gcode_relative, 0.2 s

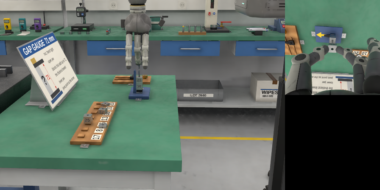R 523 -61 1004, -1 -1 -100, 1 100 -1, 18, tips 0 -22 175, 30 99 175, 0 19 178, -30 99 175. Base. Camera 441 1365 1298, 5 -95 -30, -100 -5 -1

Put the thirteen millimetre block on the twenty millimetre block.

G91 G1 X0.0 Y-0.2 Z-13.2 A0.0 B0.0 C0.0 S3.3
